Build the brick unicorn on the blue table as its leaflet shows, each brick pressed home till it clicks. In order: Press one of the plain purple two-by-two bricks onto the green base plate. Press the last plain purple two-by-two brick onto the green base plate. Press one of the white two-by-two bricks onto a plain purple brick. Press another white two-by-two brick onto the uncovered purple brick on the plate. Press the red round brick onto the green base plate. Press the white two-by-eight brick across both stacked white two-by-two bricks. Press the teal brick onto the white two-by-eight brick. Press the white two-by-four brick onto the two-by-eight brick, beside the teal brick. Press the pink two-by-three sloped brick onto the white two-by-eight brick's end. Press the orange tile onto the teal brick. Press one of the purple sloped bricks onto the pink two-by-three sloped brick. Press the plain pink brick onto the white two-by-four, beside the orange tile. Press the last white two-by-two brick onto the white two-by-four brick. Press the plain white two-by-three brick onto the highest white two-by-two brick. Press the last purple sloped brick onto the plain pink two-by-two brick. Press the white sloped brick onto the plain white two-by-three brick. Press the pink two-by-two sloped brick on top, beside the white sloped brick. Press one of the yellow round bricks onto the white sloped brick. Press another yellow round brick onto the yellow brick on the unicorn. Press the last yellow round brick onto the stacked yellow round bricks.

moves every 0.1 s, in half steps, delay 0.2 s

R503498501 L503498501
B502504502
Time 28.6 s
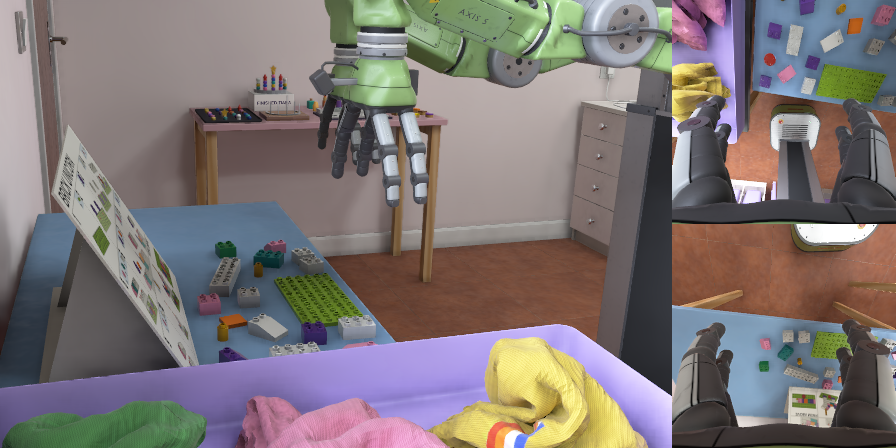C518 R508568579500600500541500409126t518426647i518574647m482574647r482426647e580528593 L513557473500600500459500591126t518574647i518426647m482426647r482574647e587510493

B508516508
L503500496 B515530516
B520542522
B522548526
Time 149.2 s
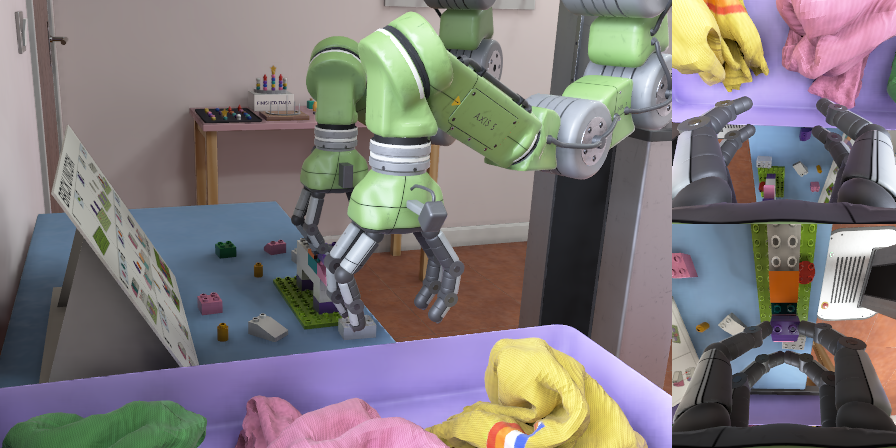C518 R501590503500600500594500533025t519481646i518522646m482505641r482495641e542550565 L515581428500600500405500470070t518543645i518457645m482457646r482543646e570542476

hold
R500498500500498500500
R500496500
R500500500
R501504502
R501506502
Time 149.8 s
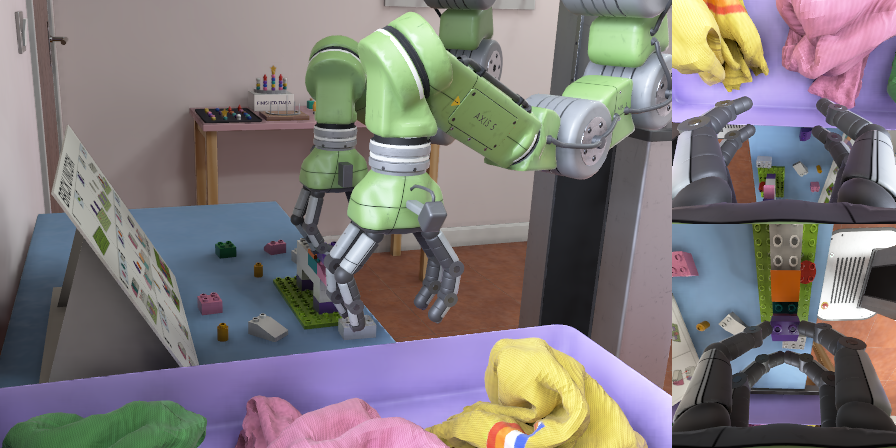C518 R501590503500600500594500534025t519481646i518522646m482505641r482495641e541550565 L515581428500600500405500470070t518543645i518457645m482457646r482543646e570542476

R501506502
R501506502t499530485i501456475
R501506502
R502508504
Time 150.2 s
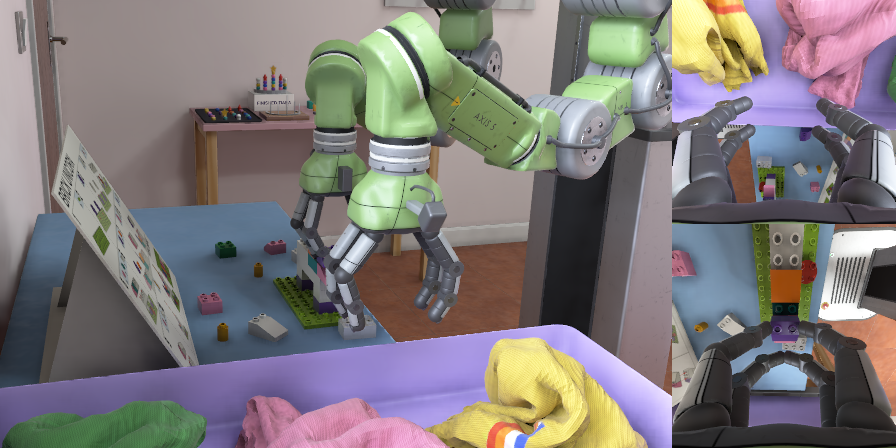C518 R501591503500600500594500534025t519481646i518522646m482505641r482495641e541550565 L515581428500600500405500470070t518543645i518457645m482457646r482543646e570542476

R502510504
R502510504
R502508504
hold
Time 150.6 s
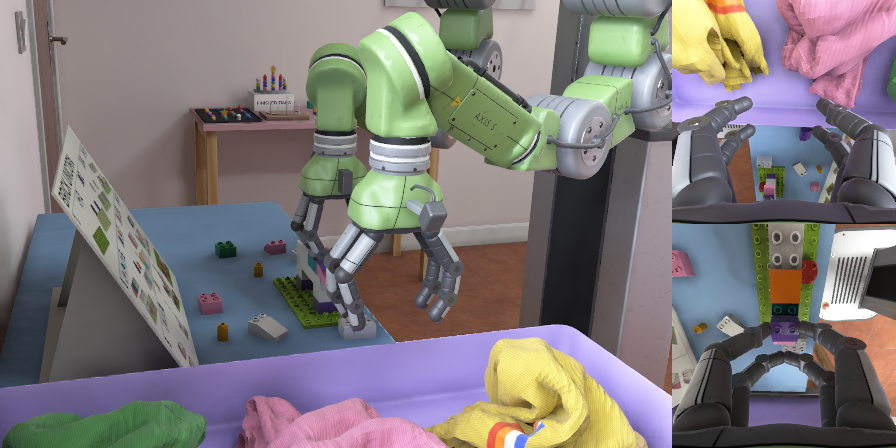C518 R501592503500600500594500533025t518481646i518522646m482505641r482495641e541551565 L515581428499600500405500470070t518543645i518457645m482457646r482543646e570542476

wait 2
Lt500501501i500498501m500499500r500501500
Lt500509503i500491503m500491502r500509502
Lt500519503i500480503m500480503r500520503
Lt500522501i500475501m500476501r500526501
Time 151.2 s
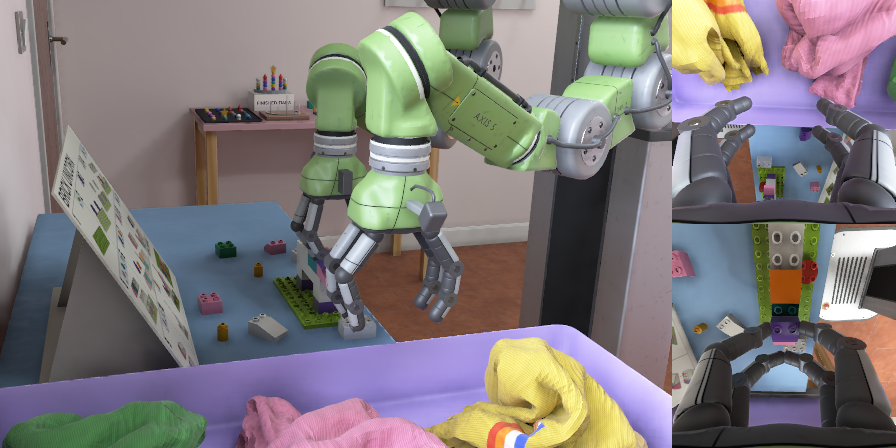C518 R501592503500600500594500533025t518481646i518522646m482505641r482495641e541551565 L515581428500600500405500470072t518544646i518456646m482456646r482544646e570542476

Lt500518499i500479499m500479499r500521499
Lt500511498r500511498
Rm500477485 Lt500508498i500496499
Rm500478485r500522485 Lt500504499
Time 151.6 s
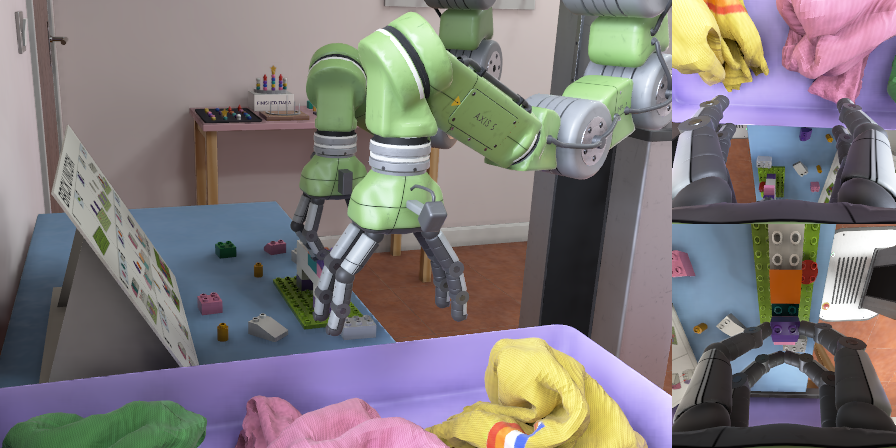C518 R501592503500600500594500533025t518481646i518522646m482505641r482495641e541551565 L515581428499600500405500470126t518570648i518428647m482429647r482572647e570542476

Rt501530485 Lt500501500
Rt500516494i500475491m500490494r500510494 Lt500488500i500505500m500506500r500495500
R501504502t499500500i500499500m500503500r500497500 Lt500487500i500511500m500511500r500489500
R501502502t500499500i500501500m500504500r500496500 Lt500489500i500511500m500511500r500488500
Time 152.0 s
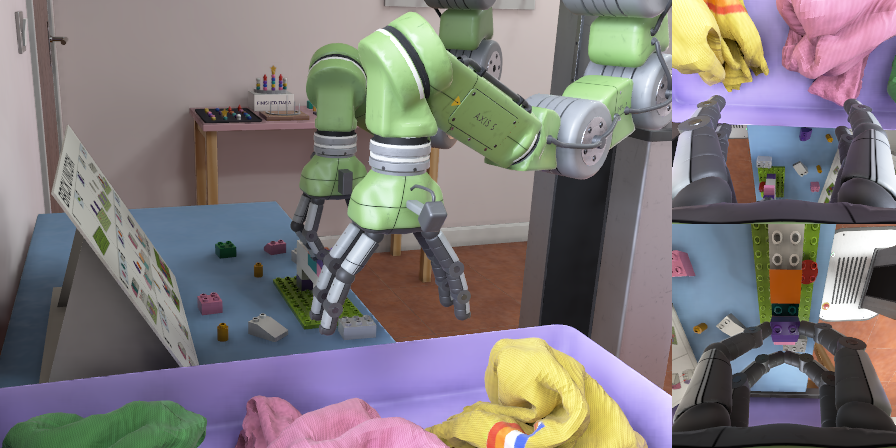C518 R501592503500600500594500534025t518481646i518522646m482505641r482495641e541551565 L515581428499600500405500470126t518574647i518427647m482426647r482574647e570542476

R501500502t500499500i500501500m500505500r500495500 Lt500493499i500510499m500510499r500489499
R501498502t500499500i500501500 L498494505500502500500t500494500i500510500m500510500r500489500
R501496502t500498500i500501500m500503501r500497501 L494482514500506500500t500495500i500511500m500511500r500489500
R502488504t500491500i500508500m500514504r500486504 L481478533500516500500t500495500i500512500m500511500r500488500
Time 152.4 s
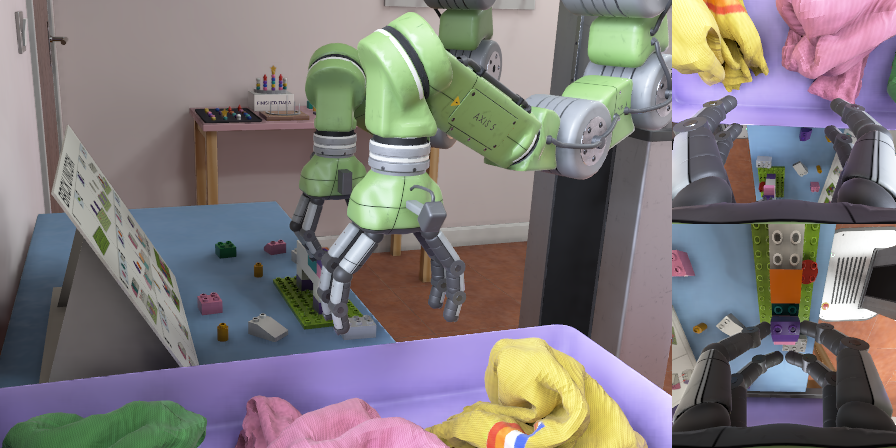C518 R501592503500600500594500534030t518479646i518525647m482509641r482490641e541551565 L515581428500600500405500470101t518559646i518441647m482441647r482558647e570542476

R502474504t500486500i500514500m500522505r500479505 L463478558500528500500t500494500i500511500m500511500r500490500e488494511
R493466508500504500500t500483500i500517500m500526504r500475504e499490498 L451486578500540500500t500493500i500504500m500504500r500495500e486496516
R479466520500512500500t500487500i500514500m500521502r500479502e494498497 L442494587500544500500t500492500i500504500m500504500r500497500e483496520
R461470537500524500500i500506500 L440500593500546500500t500502500r500497500
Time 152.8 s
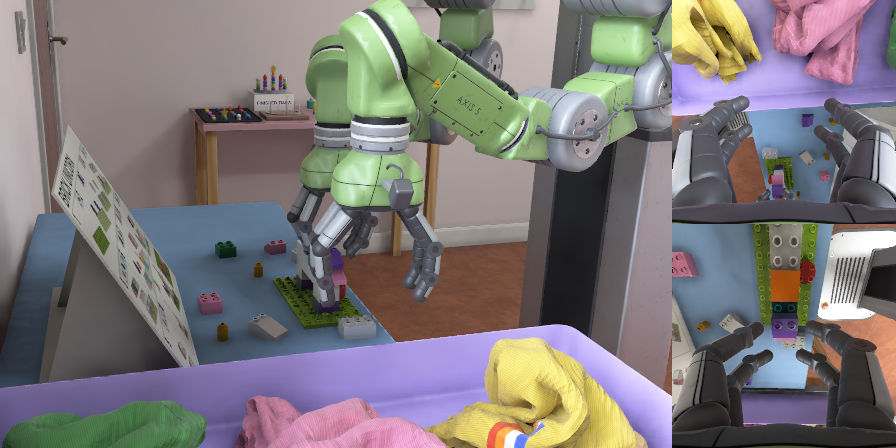C518 R501588503500600500594500533051t518467647i518535647m482526645r482474645e541550565 L509576437500600500401500485081t518551647i518454647m482454647r482545647e569540478

R440474554500536500500r500493500 L439504594500546500500t500499500i500510499m500509499r500491499
R428482570500544500500m500503500 L440508593501548502500t500498500i500501500m500501500r500499500
R426488578500548500500m500501500 L440512593501548502500t500494500
R429490579501550502500 L440514593503546501500
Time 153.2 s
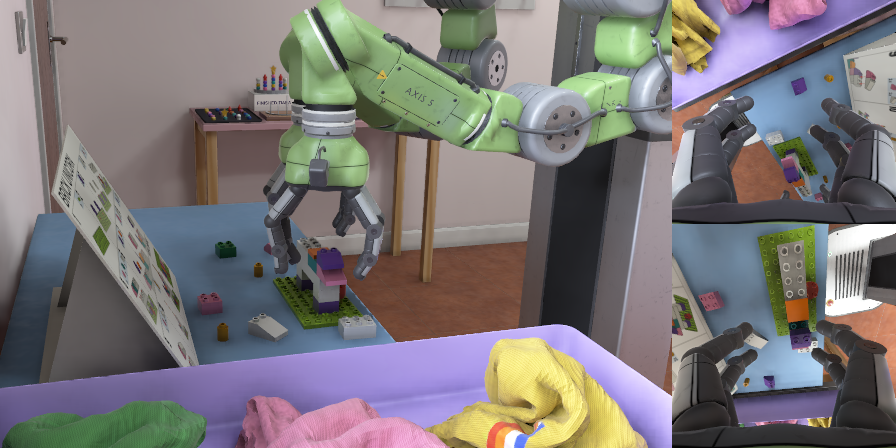C518 R490583512500600500599500513070t518458647i518544647m482542647r482458646e539548566 L496577456500600499402501519072t518548647i518460646m482460646r482540646e565539482

R430492582503552501500 L440516591503546501500m500499500
R436492584503554501500 L440518588501546502500
R440494588501556502500 L440522588501546502500
R446496590501556502500 L443526589501544502500
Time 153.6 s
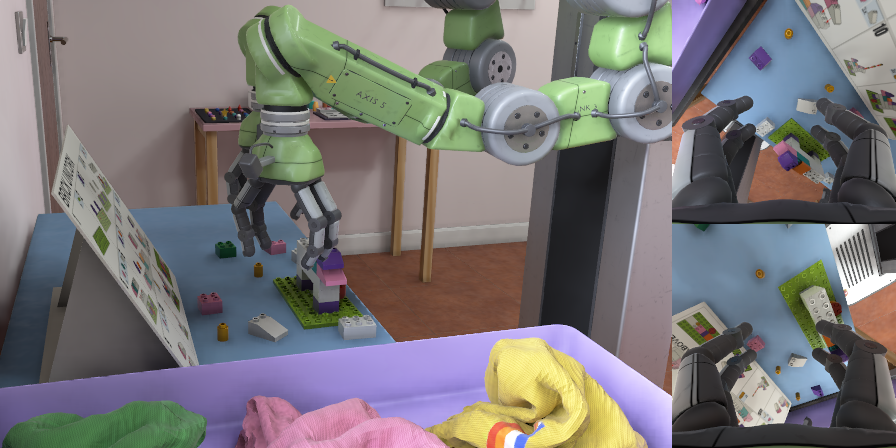C518 R475581530500600500597500475070t518457647i518544647m482543647r482457646e535546570 L484581476501600500415501552070t518543647i518457647m482457647r482542647e557540486

R451496592500556500500 L443530589501544502500
R458498595500556500500 L443536585502544504500
R463500597501558502500 L444542582502544504500
R470500597503560501500 L450550576501540502500
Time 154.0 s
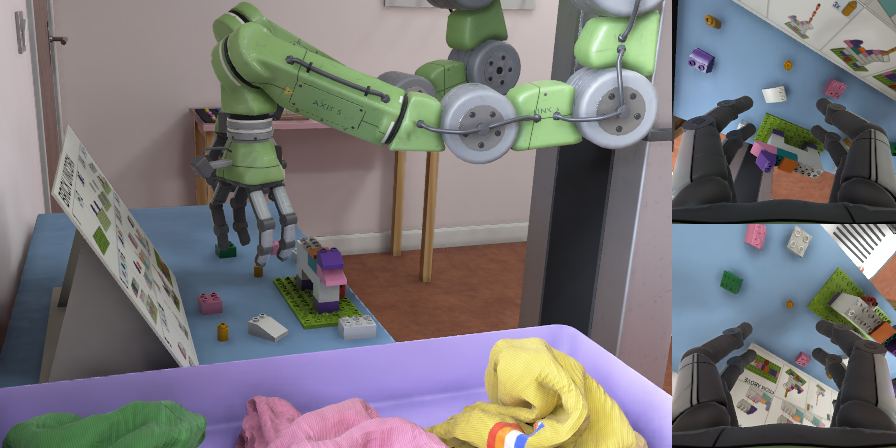C518 R464580549501600499578499438070t518457647i518544647m482543647r482457646e531545575 L471587495501600499437501577070t518543647i518457647m482457647r482542647e547541492

R477500598503560501500 L458558565501534502500
R485500601503558501500 L468558546502524504500
R493500601501558502500 L484552525502514504500
R502502601501558502500 L495538507
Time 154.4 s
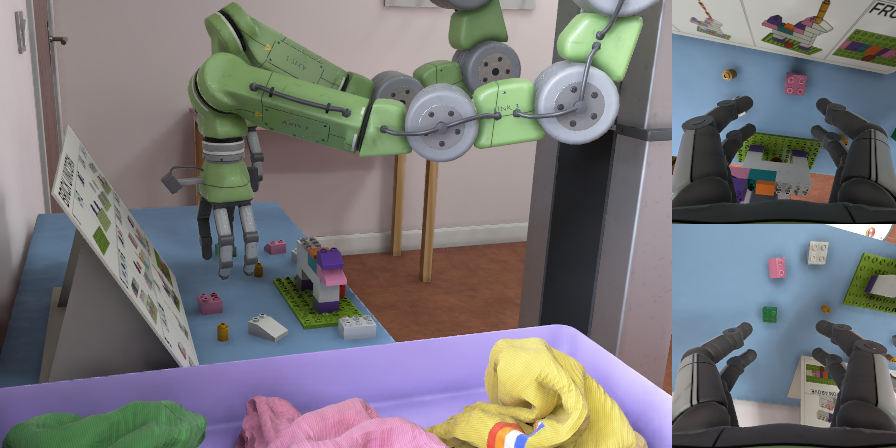C518 R457581571500600500544500410070t518457647i518544647m482543647r482457646e529546580 L461598511502600499461501592070t518543647i518457647m482457647r482542647e537542499

R508504600502558499500 L499524498
R514504599502558499500 L501510497
R519506601502558499500 L503504496
R527508601502556499500
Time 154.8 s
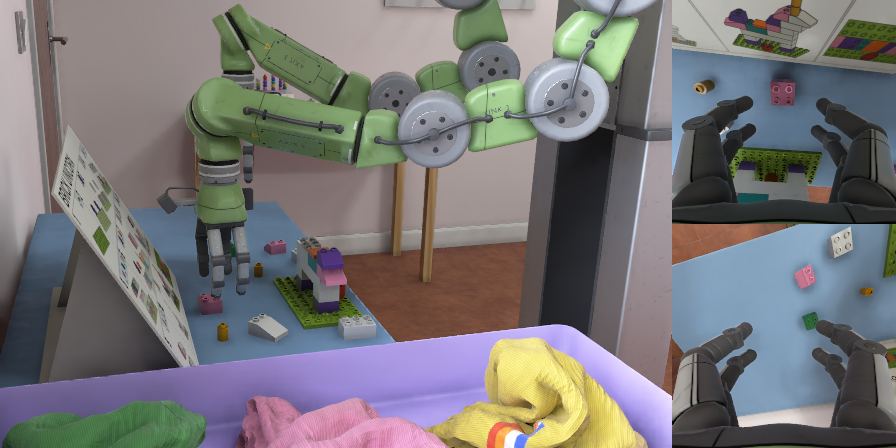C518 R458581593500600499502499400070t518457647i518544647m482543647r482457646e529546586 L459606513501600500464500593070t518543647i518457647m482457647r482542647e535545500

R532508599503556501500
R538508597503554501500
R544510596502552499500 L502498499
R548512595502552499500
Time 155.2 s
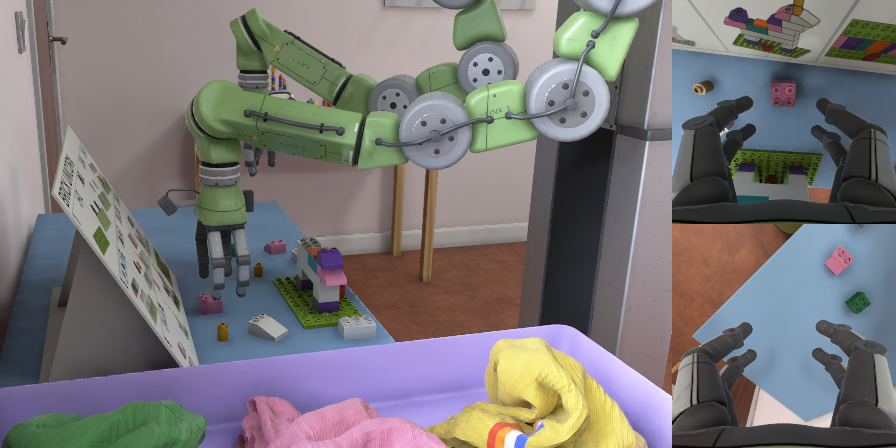C518 R463583615500600500460500408070t518457647i518544647m482543647r482457646e531548591 L459606513500600500464500593070t518543647i518457647m482457647r482542647e536545500

R551514593502552499500
R551516588503548501500
R552520581503542501500
R546522566502534499500
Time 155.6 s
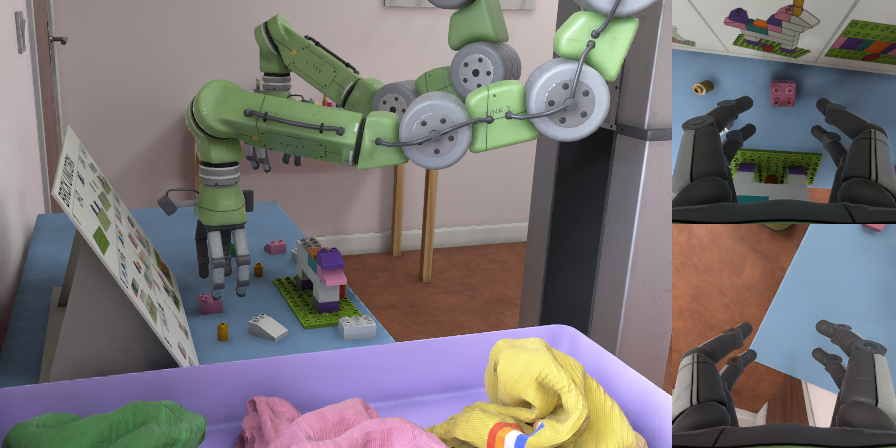C518 R474587635500600499428500430070t518457647i518544647m482543647r482457646e534551596 L459606513500600500464500593070t518543647i518457647m482457647r482542647e535545500

R536520547502526499500
R522518529502516499500
R512514514500508500500
R506508503
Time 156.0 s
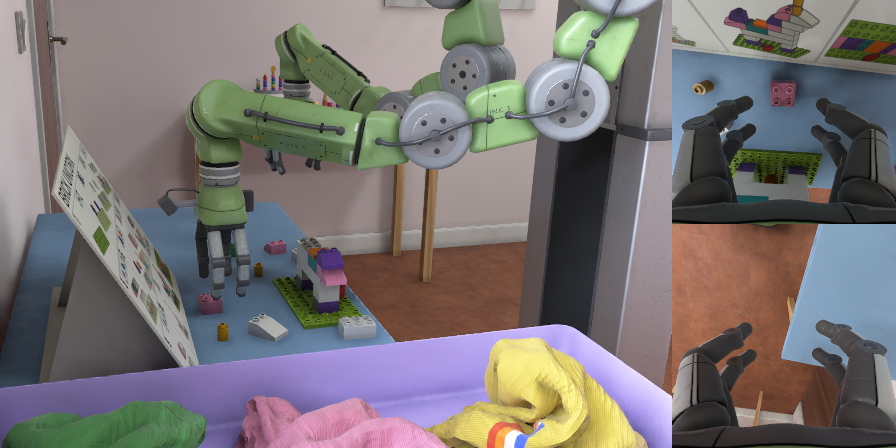C518 R482591648500600500414500449070t518457647i518544647m482543647r482457646e536555600 L459606513500600500464500593070t518543647i518457647m482457647r482542647e535545500

R504502500
hold
hold
hold
hold
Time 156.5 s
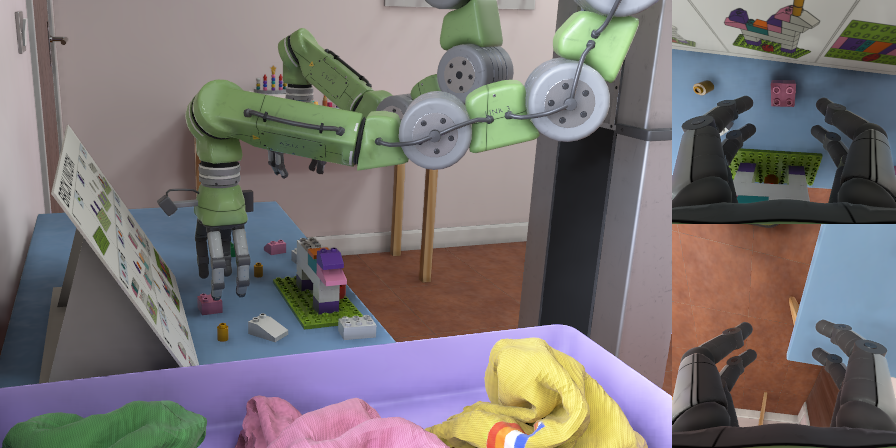C518 R483593649500600500413500451070t518457647i518544647m482543647r482457646e537557601 L459606513500600500464500593070t518543647i518457647m482457647r482542647e535545500

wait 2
R503498496 L504498495
hold
R503498496 L503500496
Re511460487
hold
Lt500498500i500502500m500502500r500498500
